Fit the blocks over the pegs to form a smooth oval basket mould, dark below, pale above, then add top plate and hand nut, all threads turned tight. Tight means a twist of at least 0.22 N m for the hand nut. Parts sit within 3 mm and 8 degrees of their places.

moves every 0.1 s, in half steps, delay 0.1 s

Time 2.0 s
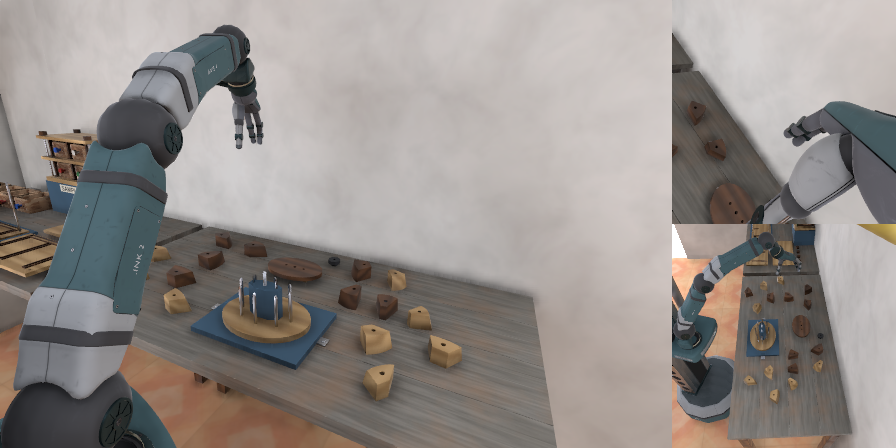C520 R443527477499600500512500599096t515488623i521606624m504606625e434514369

hold
R500496500
R500484500e500484500
R500468500e499466498
R502454499e501458502
R502446499e502462508
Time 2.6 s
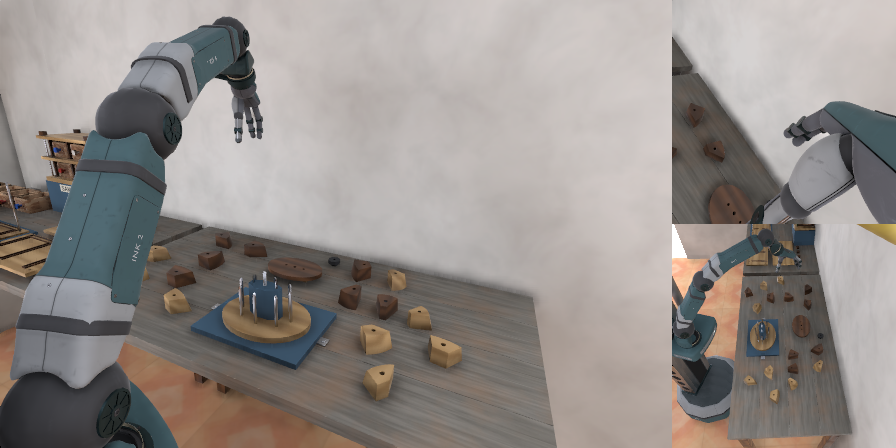C520 R443522477499600500512500599096t515488623i521606624m504606625e434511369

R500448500e501462506
R500456500e501458502
R500460500e499456498
R500460500e499456498
R500458500e500458500
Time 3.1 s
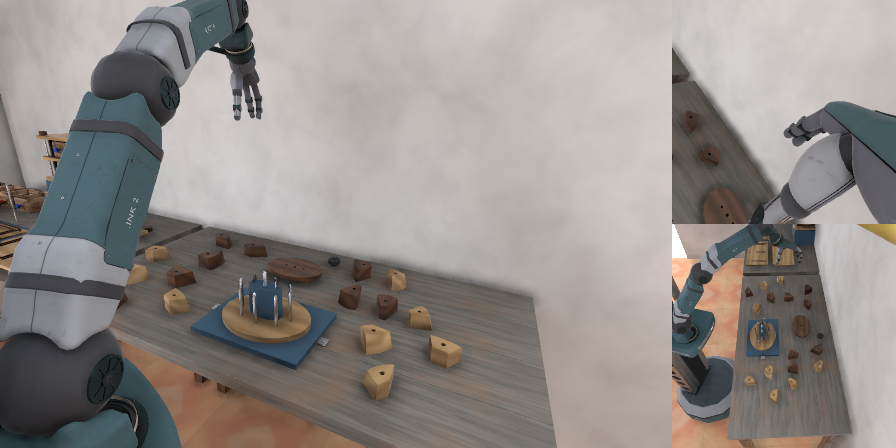C520 R443510477499600500512500599096t515488623i521606624m504606625e435500370

R500458500e500458500
R500464500e500454496
R500478500e499458489
hold
hold
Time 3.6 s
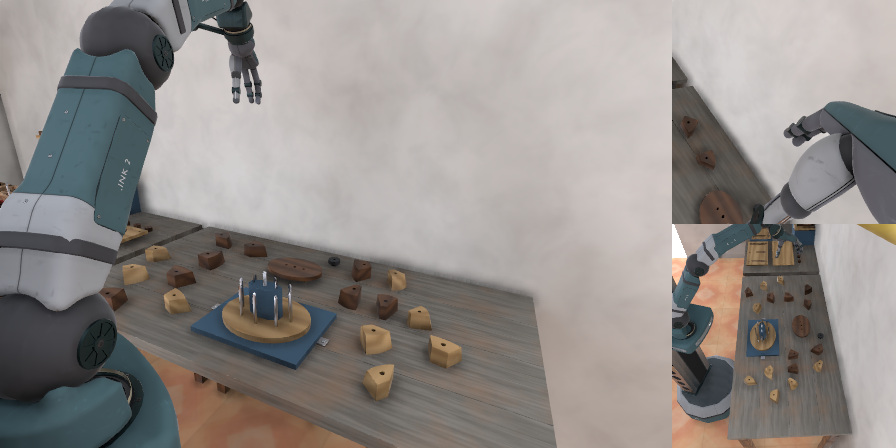C520 R443501477499600500512500599096t515488623i521606624m504606625e434488369

hold
hold
hold
R502498499 B498500500
B489500500
R499498498 B476500500
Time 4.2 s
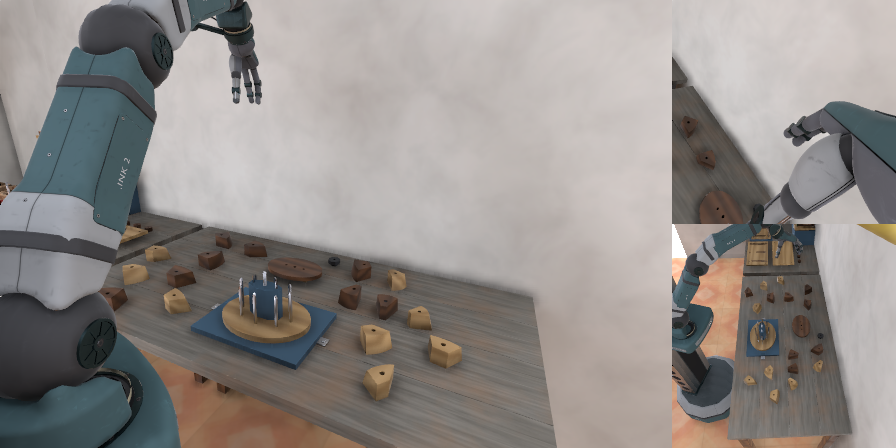C520 R443501477499600500512500599096t515488623i521606624m504606625e434488368

B462500500
B450500500
B442500500
B440500500
B440500500
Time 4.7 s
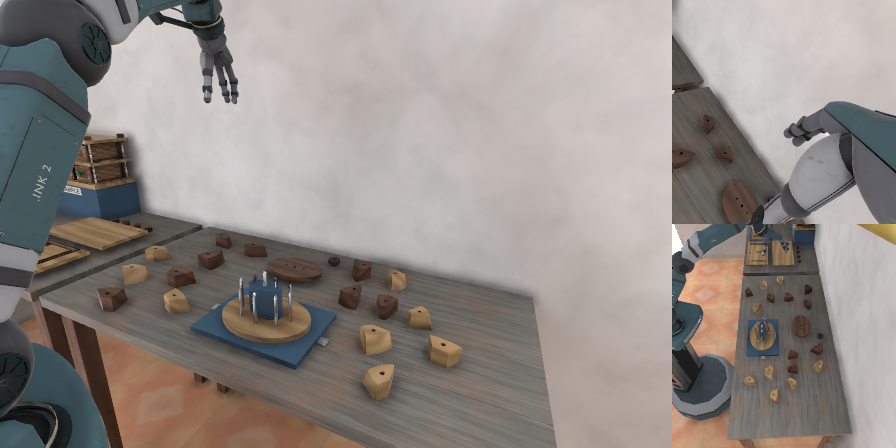C520 R429501461499600500512500599096t515488623i521606624m504606625e420488353

B444500500
B452500500
B464500500
B478500500
B491500500
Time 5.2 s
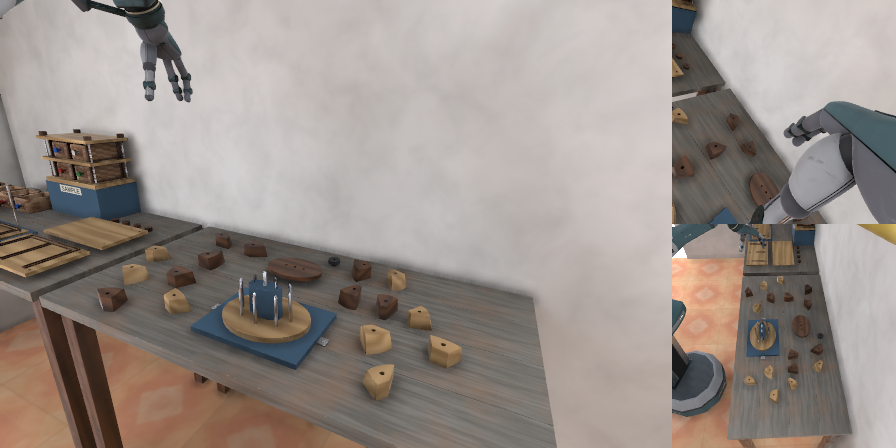C520 R410501440500600500512500599096t515488623i521606624m504606625e402488332

hold
hold
hold
hold
hold
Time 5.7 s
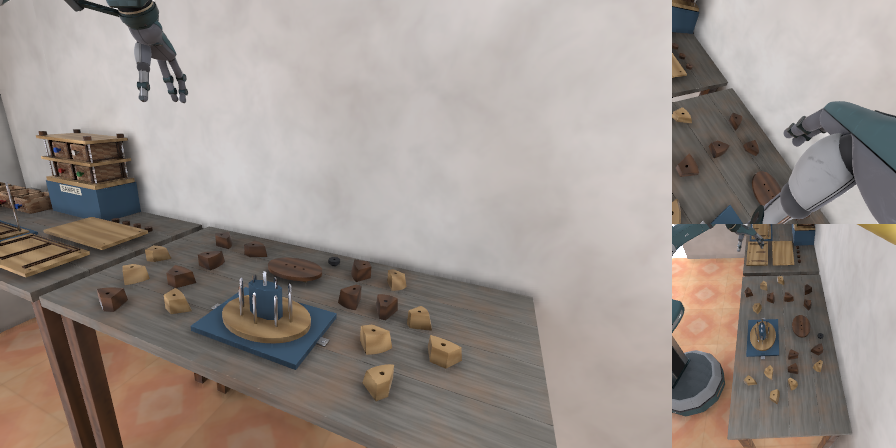C520 R409501439499600500512500599096t515488623i521606624m504606625e401488330

hold
hold
hold
B504500505
B515500518
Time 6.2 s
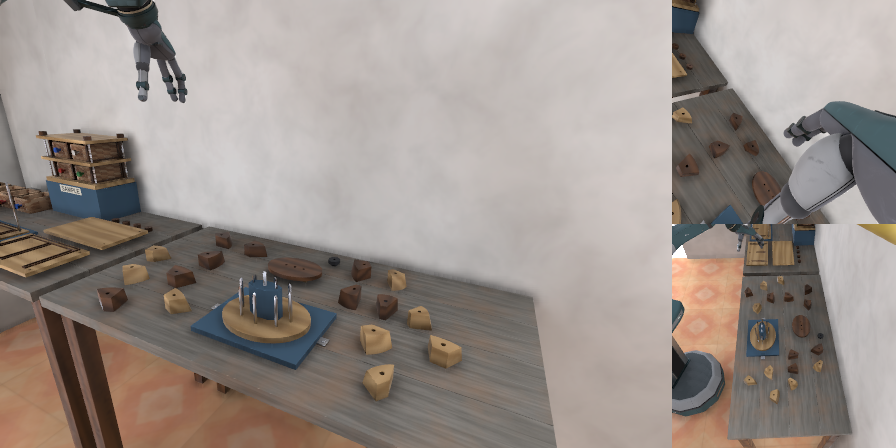C520 R409501439499600500512500599096t515488623i521606624m504606625e401488330

B530501536
R501504506 B543502551
B551503561
R498500501 B556503566
B555503566
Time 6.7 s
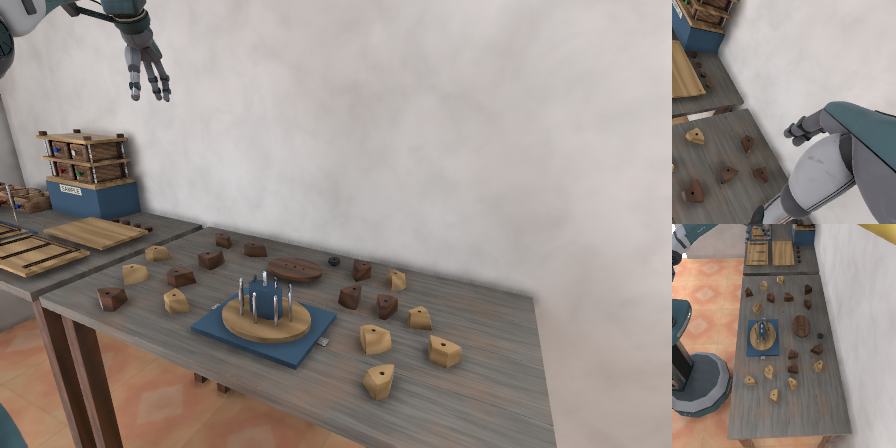C520 R393501457499600500495500600096t515488623i521606624m504606625e403488346

B550503560
B542502550
B530501534
R501498497 B515501517
hold
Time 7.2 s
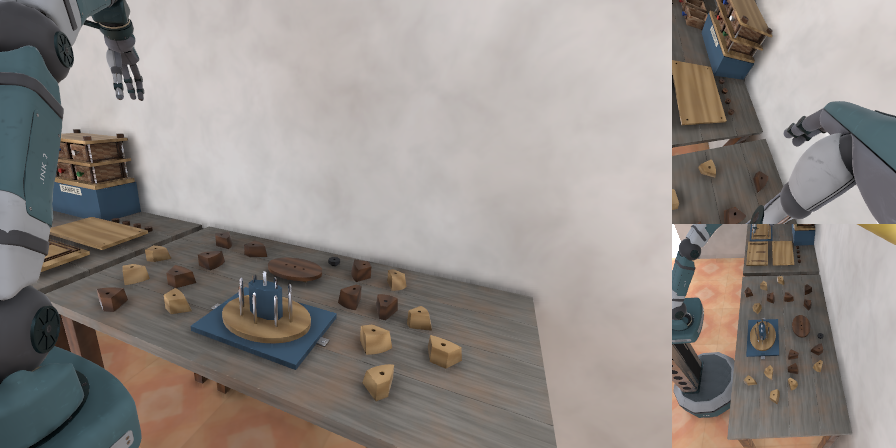C520 R372502474499600499477500597096t515488623i521606624m504606625e402488367

R502496495
hold
hold
hold
hold
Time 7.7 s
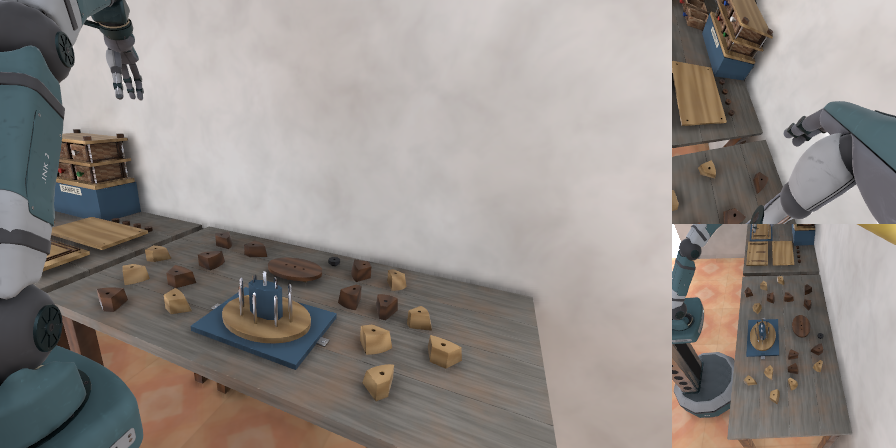C520 R373501473500600500477500597096t515488623i521606624m504606625e402488368

B500500500
Ri499500500m500490500
Ri497500500m500466493
Ri495500500m501445471
Ri495500500m502451457
Rm502473461
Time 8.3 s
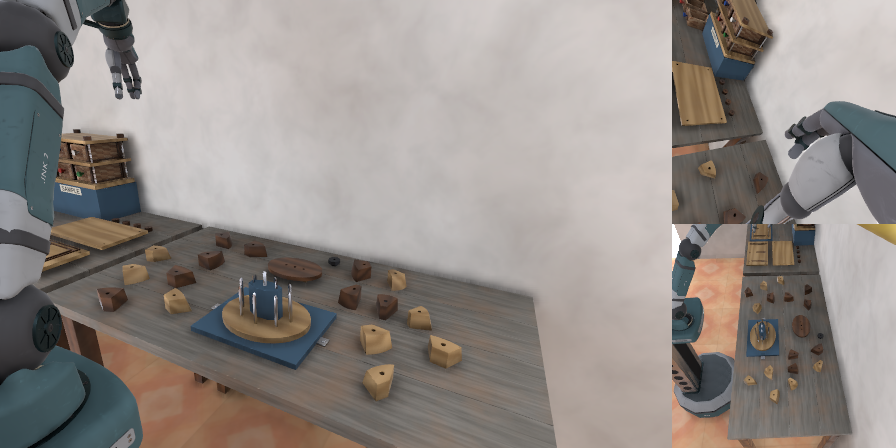C520 R372501473500600500477500597085t515488623i518605624m504571617e402488368

hold
Rm500498492
Rm500499495
hold
R502504499t500509502i500490502
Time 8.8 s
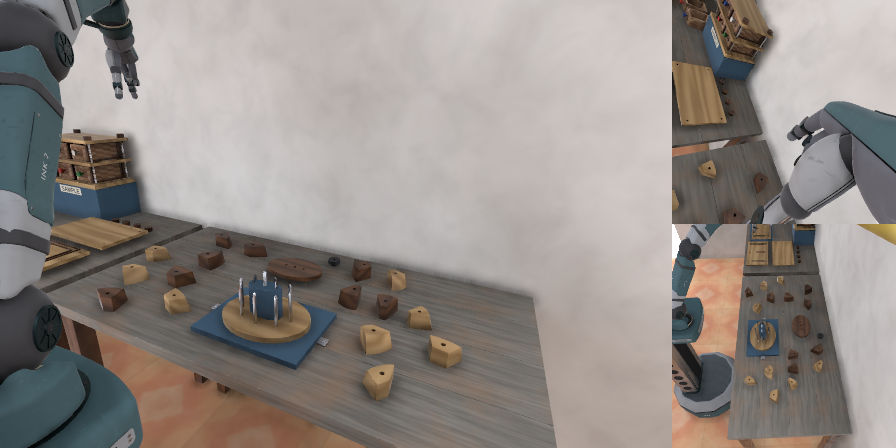C520 R372501473500600500477500597072t515488623i515605624m506544577e402488368

R503516501501504502500t500512502
R506532499500506504500t500507501i500491501
R509552500501510506500t500504500i500495500
R513572498503514510500t500502500i500497500
R515592499502518513500t500503500i500498500
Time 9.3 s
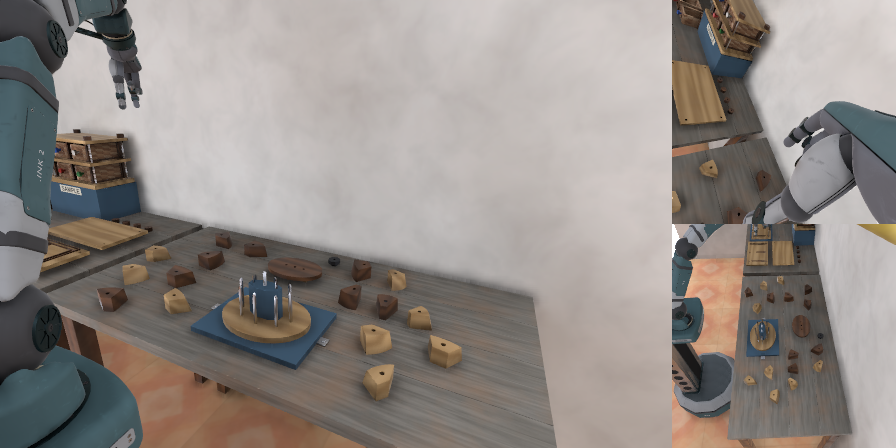C520 R373508473497600500481499598056t515498625i515594626m506543575e403485364

R517602498503520514500t499500500
R518606500503522514500t500508501i500490501m500500498
R518606500501522515500t500499500i500499500m500500499
R520606499503520514500t500508500i500491500m500500498
R520608499503520514500t500496499i500503499m500500501
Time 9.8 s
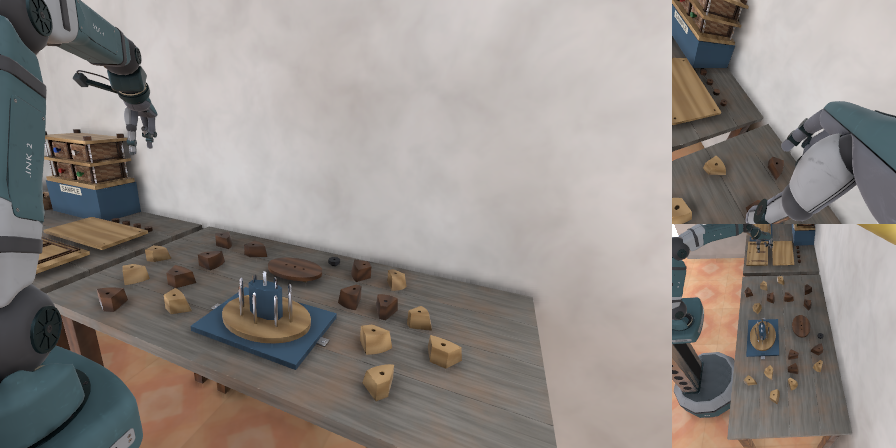C520 R377535473484599504500496600047t515503625i515587626m506543573e406481356

R519608497503520514500t500505500i500495500m500500499
R517608498504520516500t500497499i500507499m500500501
R518608500504520516500i500505500
R520608499502520517500
R519608497501520515500i500502500
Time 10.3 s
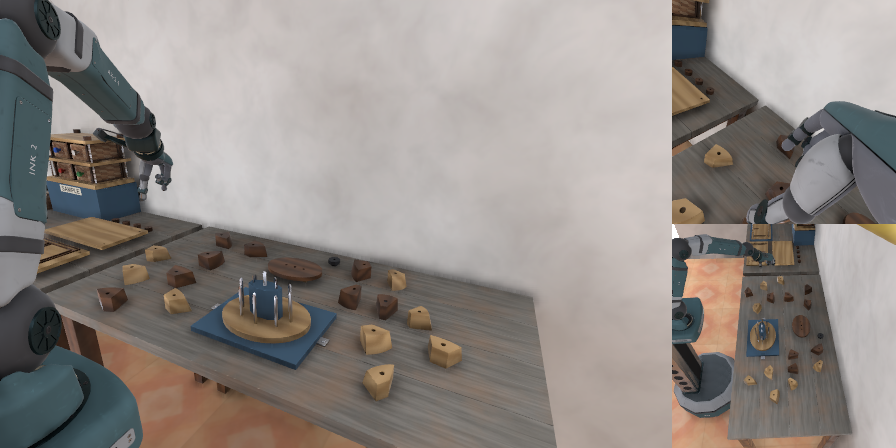C520 R381564473471595511520495598048t515503624i515590625m506543574e407482358

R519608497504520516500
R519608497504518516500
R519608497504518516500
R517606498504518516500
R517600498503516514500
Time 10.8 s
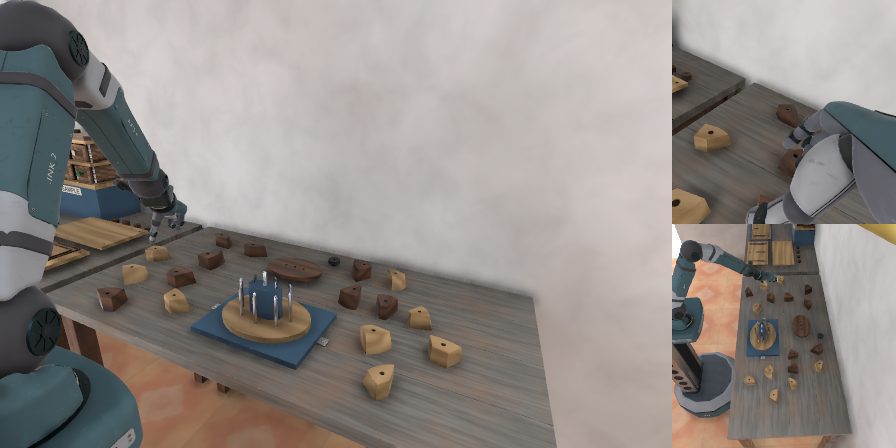C520 R385593473460590519538497593051t515502624i515592625m506543574e407489370

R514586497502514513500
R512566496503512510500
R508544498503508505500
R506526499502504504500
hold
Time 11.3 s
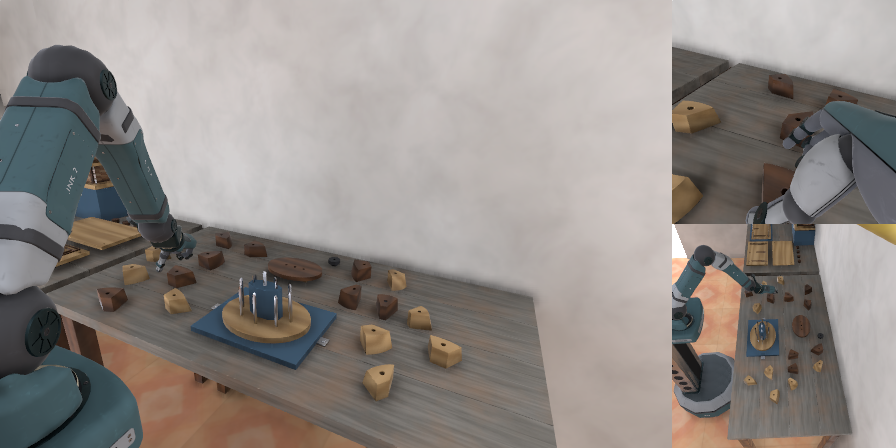C520 R388613472454585526548500588051t515502624i515592625m506543574e406498382

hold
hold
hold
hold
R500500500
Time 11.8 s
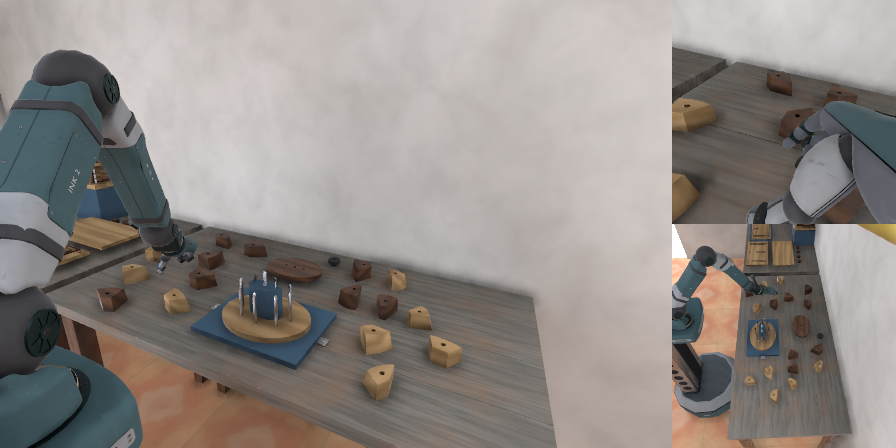C520 R388614472453584526549500587051t515502624i515592625m506543574e406499383

hold
R509498500500502500500
R524494499500504500500
R543494497500508500500
R555496495500510500500
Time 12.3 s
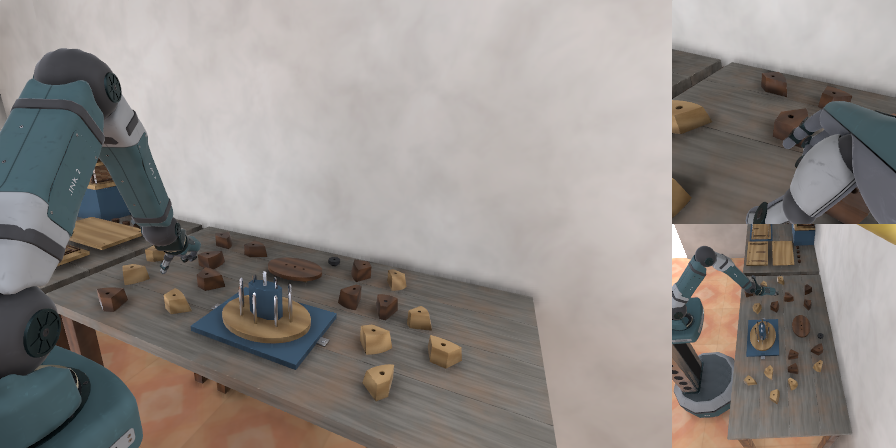C520 R391614472454584527551500586051t515502624i515592625m506543574e407499382

R562500494500512500500
R559502493500512500500
R546504493500508500500
R529506495499504498500
R514506497500502500500
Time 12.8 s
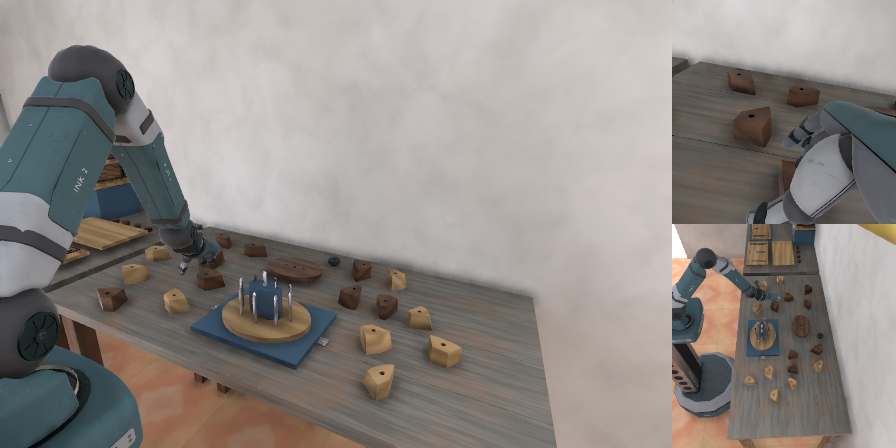C520 R405614471456584532558500581051t515502624i515592625m506543574e413498382

hold
hold
hold
R506500499499500498500
R511500499496500497500
R514500497
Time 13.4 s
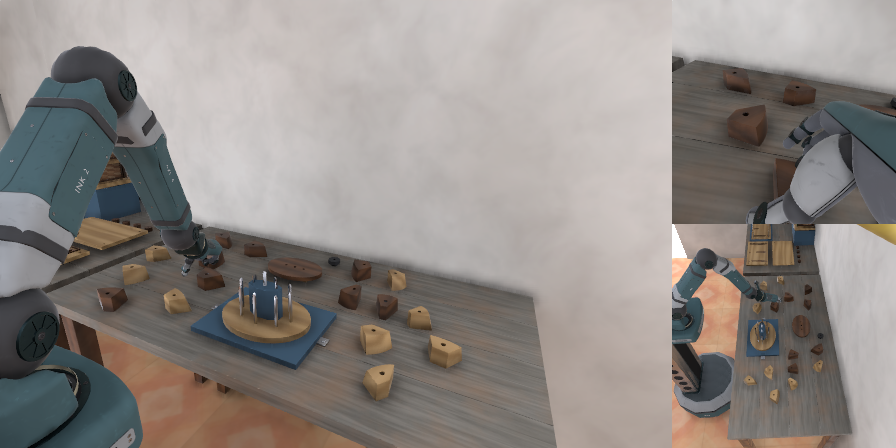C520 R407615471457585532559500581051t515502624i515592625m506543574e414498382

R514500497498500496500
R514500497
R513498498499500498500
R508500498
hold
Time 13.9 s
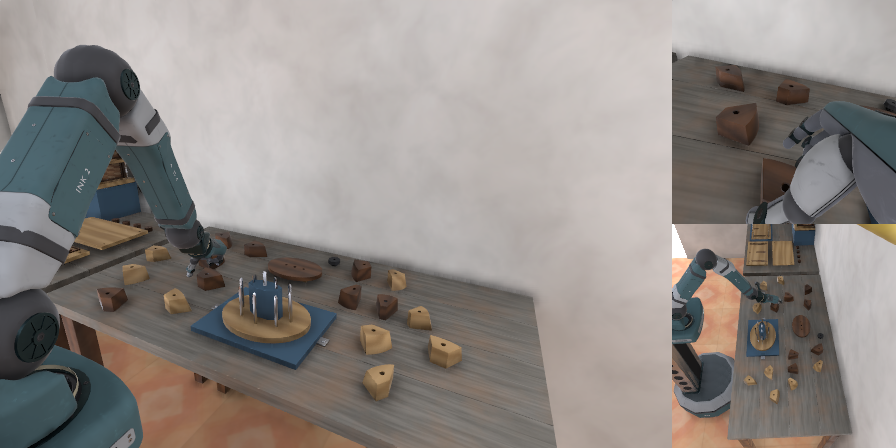C520 R410615470459586530559500581051t515502624i515592625m506543574e415497381

R502500499
hold
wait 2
R500504500t500506500i500495500
R500510500
R500518500t500506500i500495500
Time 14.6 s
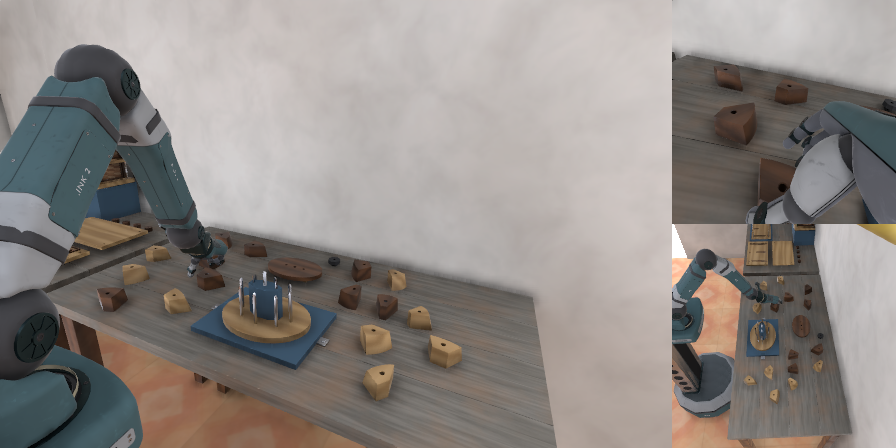C520 R411615470459586530559500581049t515503624i515591625m506543574e415497381

R500522500t500505500i500495500
R500518500t500505500i500495500
R500512500t500505500i500495500
R502506499t500504500i500495500
Rt500504500i500495500
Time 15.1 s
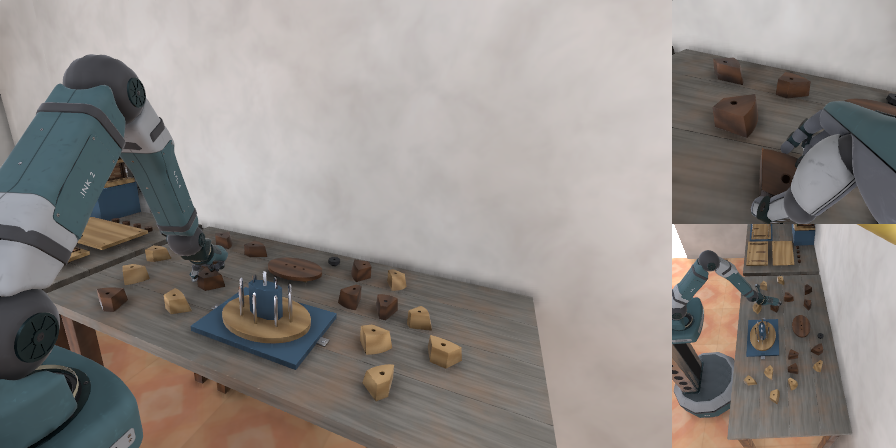C520 R411620470459586530559500581036t515511624i515582625m506543574e416500384

Rt500503500i500495500
R500500500t500503500i500495500
Rt500499500i500499500
Rt500504500i500497500m500500499
Rm500500497
Rt500505500i500496500
Rt500505500i500495500m500500497
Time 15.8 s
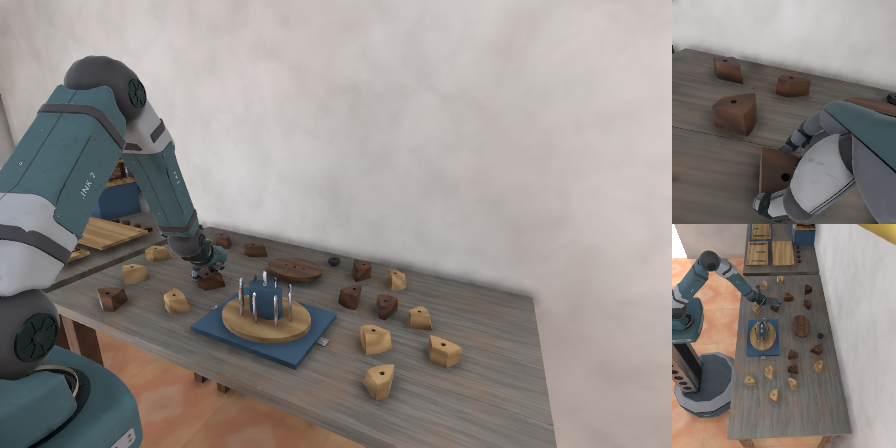C520 R411620470459586530559500581031t515514624i515577626m506543573e416500384

Ri500495499m500500497
hold
R500500500497500499500m500500498
R500500500496496497500
R499500503496492493500
R497500504494486487500
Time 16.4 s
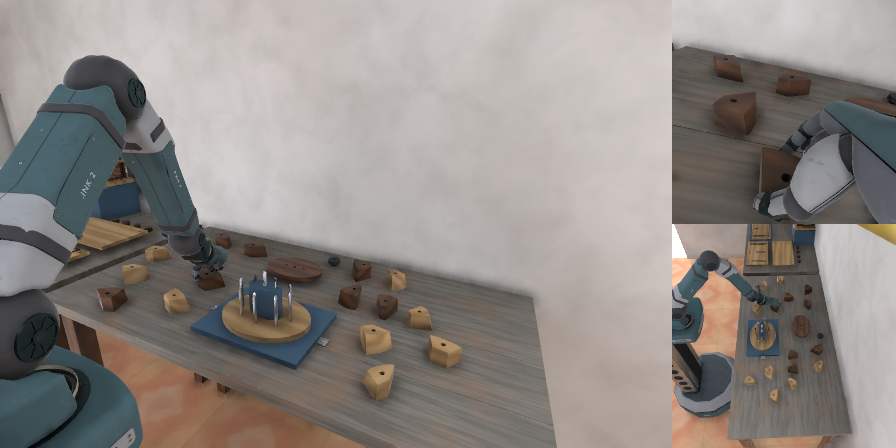C520 R411620470460587529559501581030t515515625i515576625m506543568e416500384

R497500504489482483500
R497500504488478479500
R497498504488474479500
R497498504489474478500
R497500504492472479500
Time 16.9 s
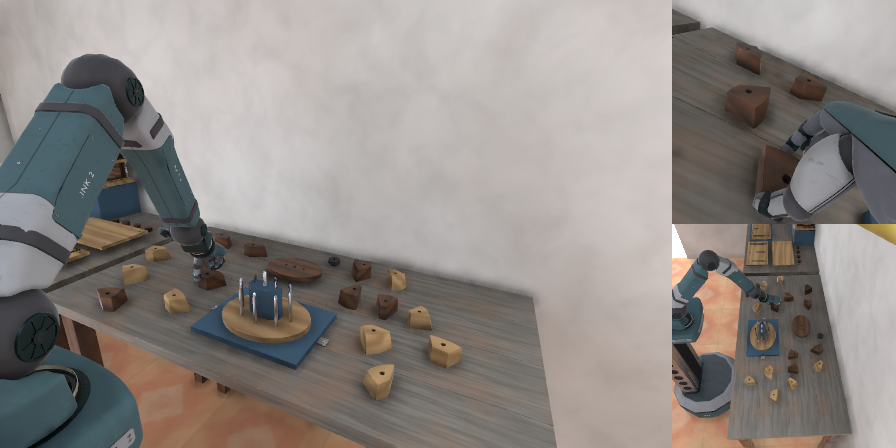C520 R411620470470594514543500590030t515514625i515576625m506543568e415500384

R496500502492472479500
R495500503494472479500
R495500503495472480500
R496500502497472479500
R496500500497472481500
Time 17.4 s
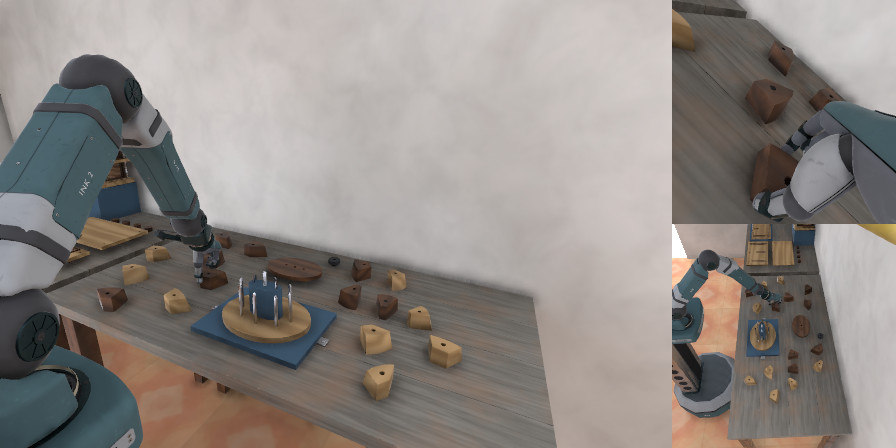C520 R410620471487599502519500598030t515514625i515576625m506543568e414500384

R496500500497474481500
R498500501498480487500
R498500501500488491500
R497500499500494496500
hold
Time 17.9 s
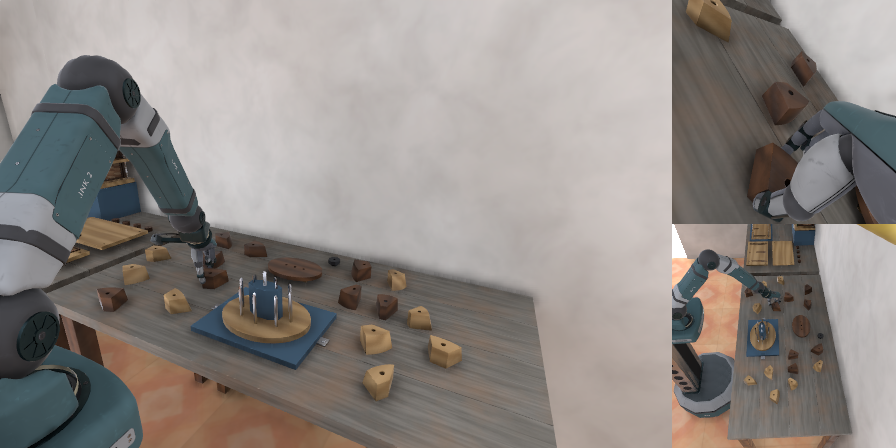C520 R410620471501600500499500600030t515514625i515576625m506543568e413500384

R500500500
hold
Rt499507499i501494500
Rt499512498i502489499m500501499
Rt500517497i502484497m500501498
Rm500500497
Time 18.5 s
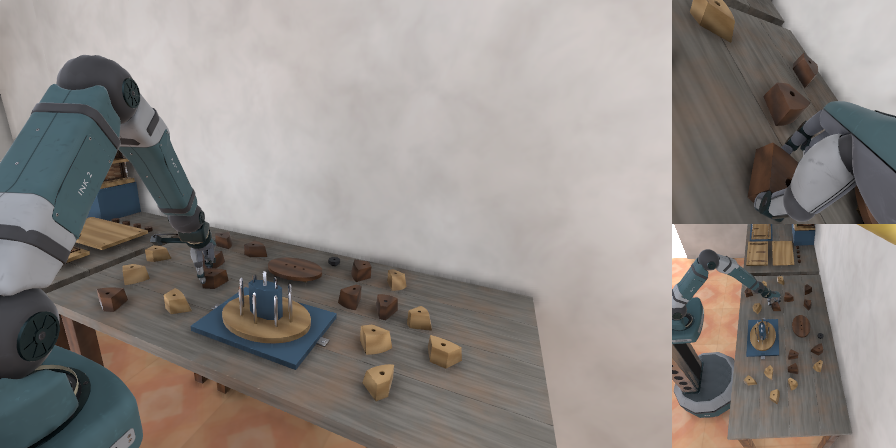C520 R410620470502600500498500600029t514516624i515576625m506544568e413500384

R500500500t501517497i502483497m500500497
R505494497m500500497
R515484495500502500500m500501498
R530470489500506500500
R547460483500510500500
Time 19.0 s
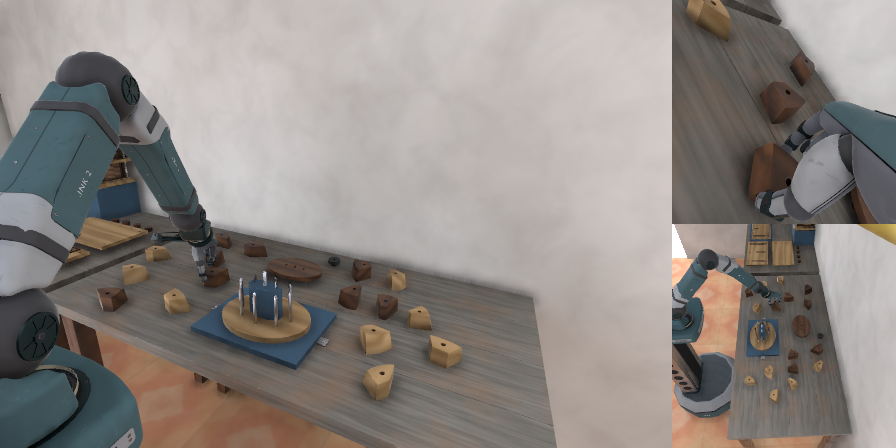C520 R412618470502600500499500600029t514516624i516576625m506545563e414499383

R567452473500514500500
R582444466500516500500
R587442459499518498500
R587442455499518498500
R586440453499518498500t502516498i501483497m500500499
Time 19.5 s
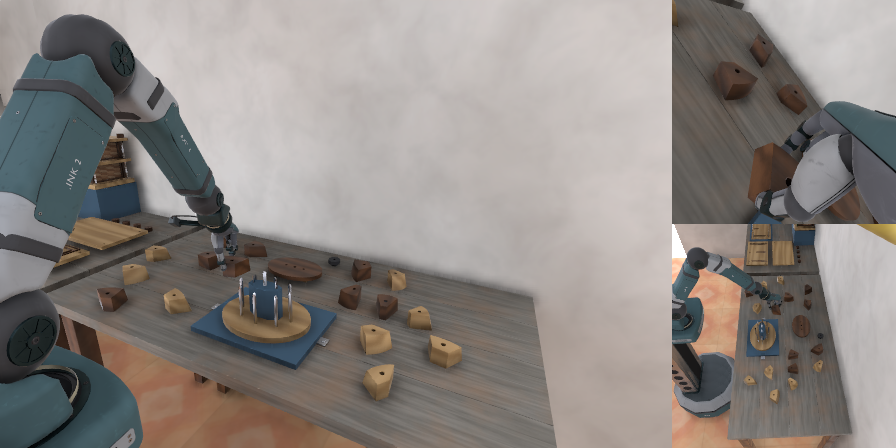C520 R431604461502600500513500599029t514516624i516576625m506545563e420490372

R584442449499518498500
R586446444497520499500
R584454440498520501500
R581466438499520498500
R573480440499518498500
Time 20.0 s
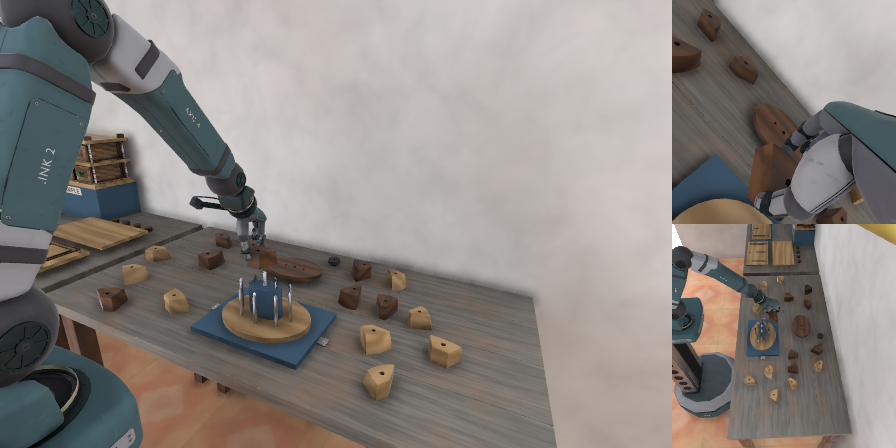C520 R452590447502600499530500595029t514516624i516576625m506545562e424482356

R558494451499514498500t502517497
R542506464499510498500
R527510478500506500500
R514510488500504500500
hold
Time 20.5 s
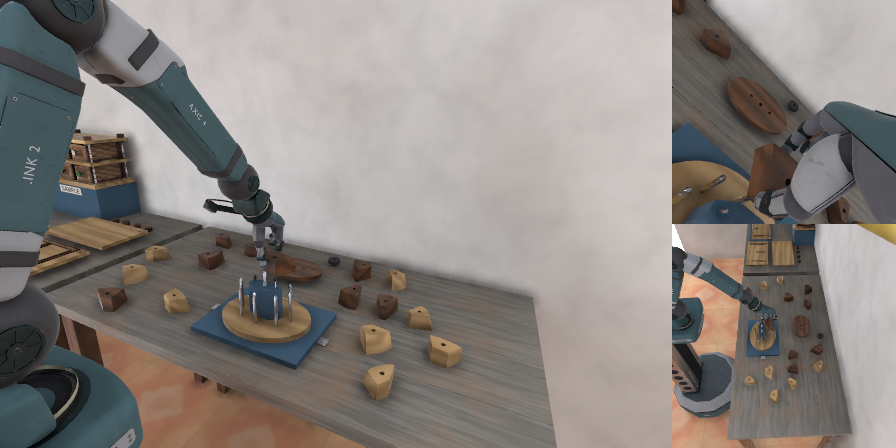C520 R464590437502600499540500592029t515516624i515576625m506545562e426479350

hold
hold
R500502500499498498500
R498504501498496496500
R498506501500494496500
R498510501500494496500
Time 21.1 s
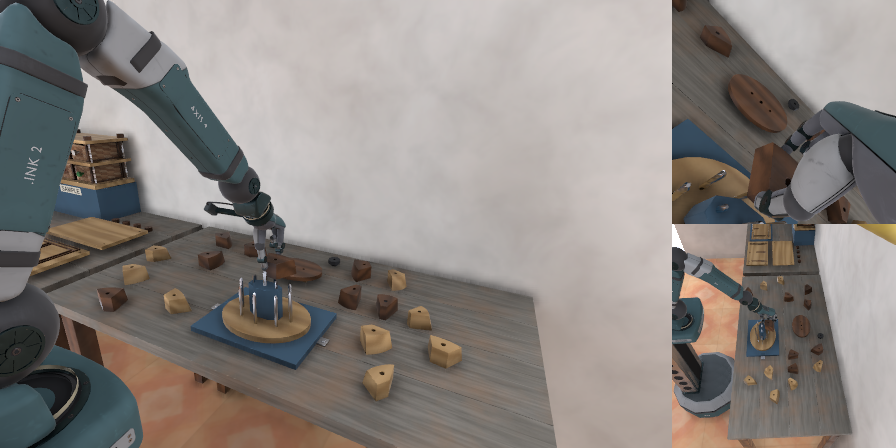C520 R464591437503600498539500592029t515516624i515576625m506545562e426480350

R498512501500494496500
R498510501
R498510501
R500510500
R500510500
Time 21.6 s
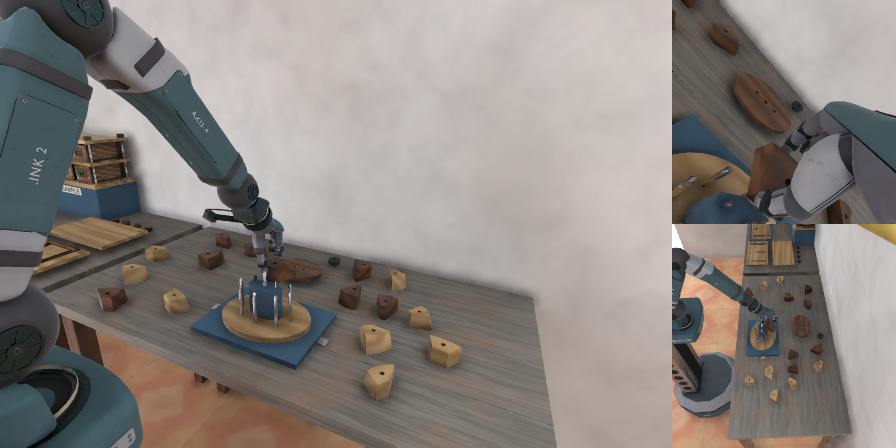C520 R463594437506600499535499594029t515516624i515576625m506545562e427480352

R499510498
R499512498
R500512500
R500512500
R500510500
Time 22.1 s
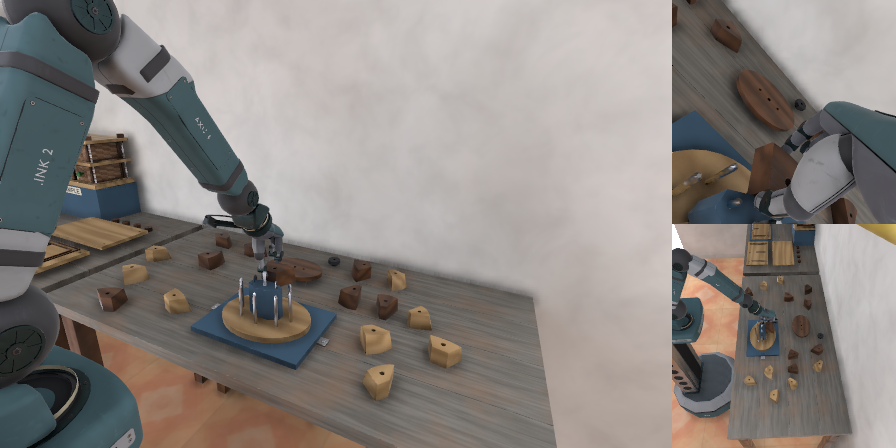C520 R463597437506600499535499594029t515516624i515576625m506545562e428481354

R500508500
hold
hold
R500500500
hold
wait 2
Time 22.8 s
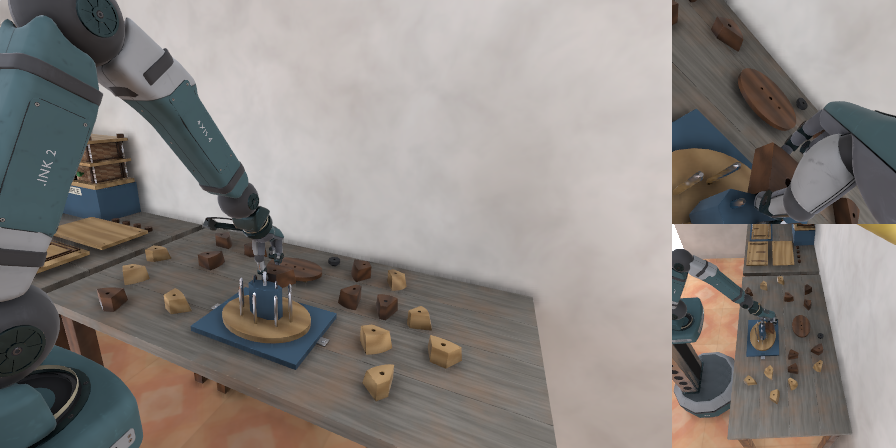C520 R463598437506600499535499594029t515516624i515576625m506545562e428482355

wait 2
R498500492
R496500487
R496500488
R498500492500500500500t503514498
hold
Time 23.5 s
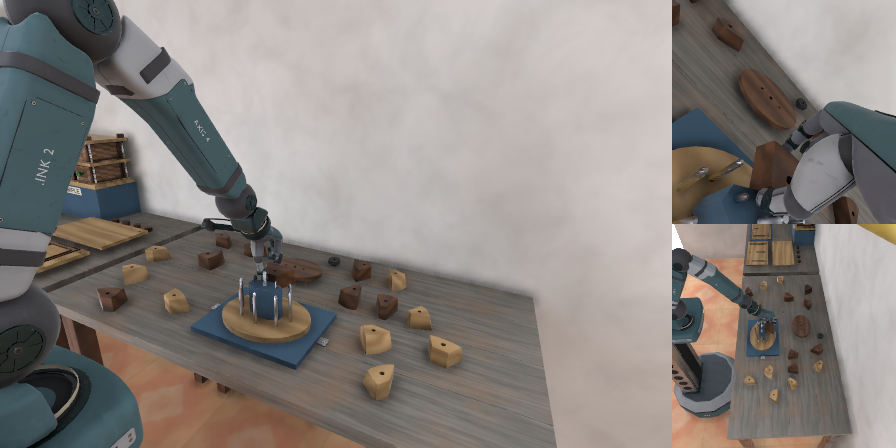C520 R463598436506600499535499594028t515519624i515579626m506545562e428481354

hold
R499502494495500503500t501506499i500490499
R500504496489500505500t499500500i500499500
R501506497482500509500t500498500i500501500
R503510501477500512500
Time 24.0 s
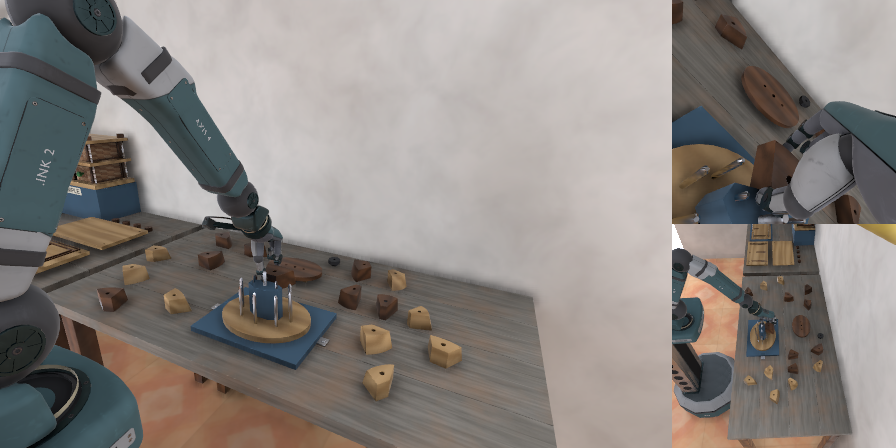C520 R463599436504600495535504594029t515519624i515582626m506545562e428481354

R504510503473500513500
R502510504475500512500t500499500
R503510505475500512500i500496500
R504510504475500512500
R504510504475500512500i500495500
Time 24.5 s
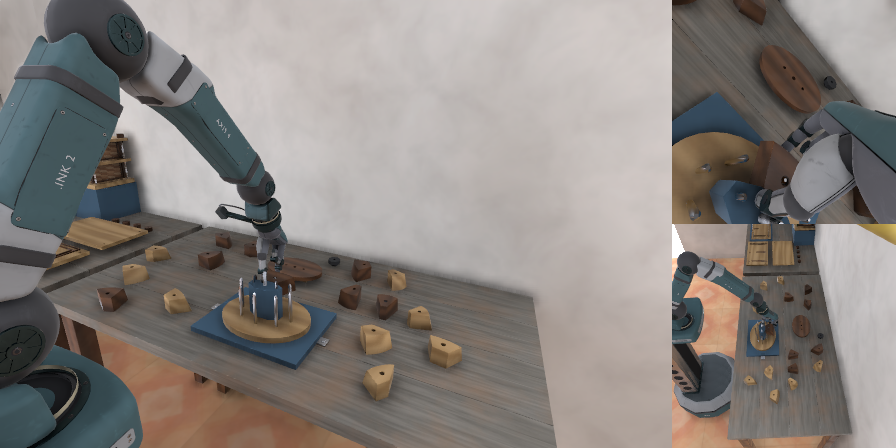C520 R463601436493596472533529590032t515518624i515584626m506545562e431485361

R503508505475500512500i501494500
R504510507475500512500
R504512507475500512500i501493500
R503512505475500512500i500493500
R503510505475500512500i500493500
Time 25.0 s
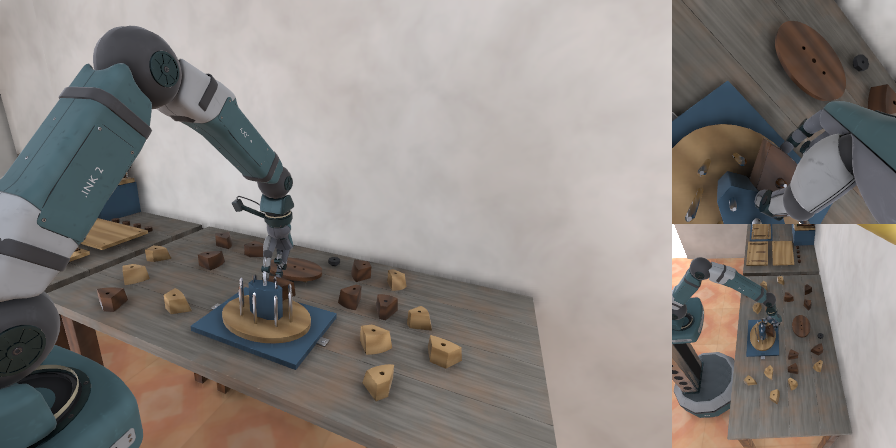C520 R463603438483585450529552580032t515517624i516583626m506545562e436493371

R503512505475500512500i500492500
R503514505475500512500
R502514504477500512500
R503514501478500511500i501493500
R502516499484500508500
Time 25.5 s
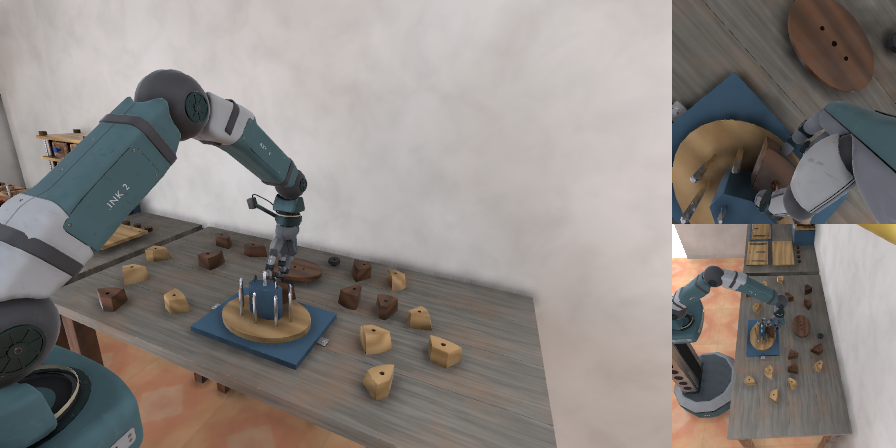C520 R464605440476571434523571567031t515517624i515581626m506545562e440504382

R499520498489500505500
R497518495
R496514493
R496508493
hold
hold
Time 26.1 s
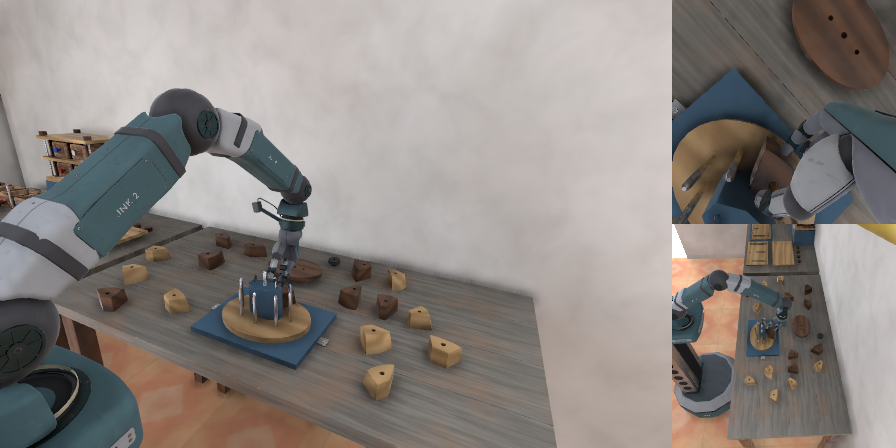C520 R465608440474566430521575563030t515517624i516579626m506545562e443510386

R497504495t500492500i500503500m500499504
R498502496i500504500m500498507
R499494498i500505500m500498508
R501484502i500504500m500500506
R502472504502500499500m500501505
R502464504505500497500
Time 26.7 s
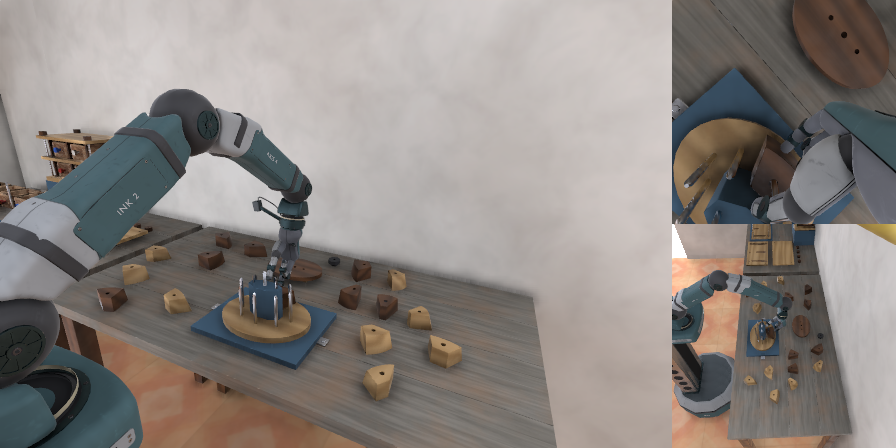C520 R465606440474566429520575562039t515510624i515585626m506543571e443510386

R500460500516500492500i500499499
R498462496529500486500i500499500m500500501
R496464493541500480500
R496468493549500478500
R496472493553500476500
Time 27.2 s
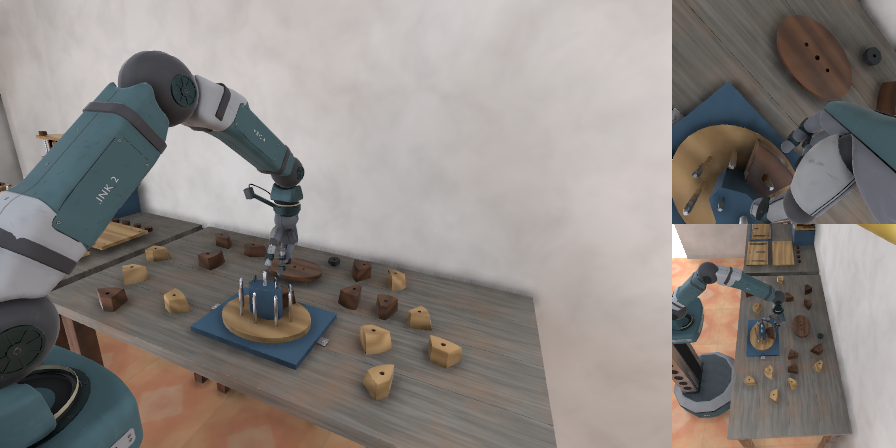C520 R465597440481581444527559576040t515509624i515585625m506544574e438497375

R496474493553500476500
R496474493551500477500
R496478493548500479500
R497484495534500483500
R498490496522500489500
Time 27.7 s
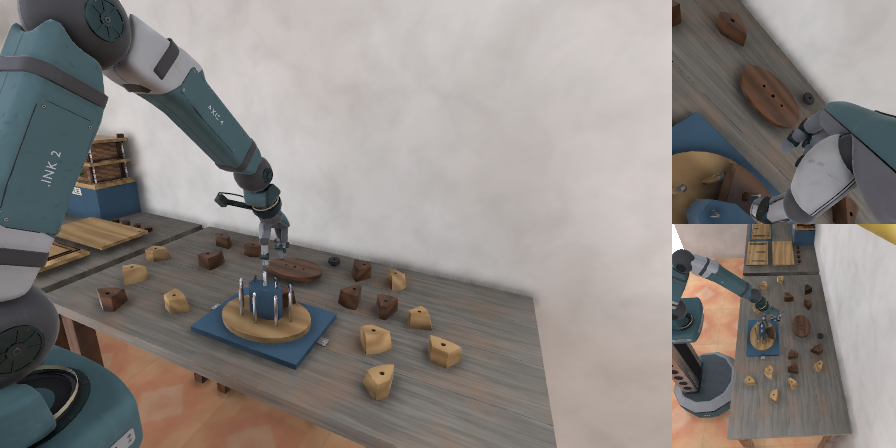C520 R465591440501599488535511593040t515509624i515585626m506544574e428482355

R500496500511500495500
hold
hold
B501500500
B509500500
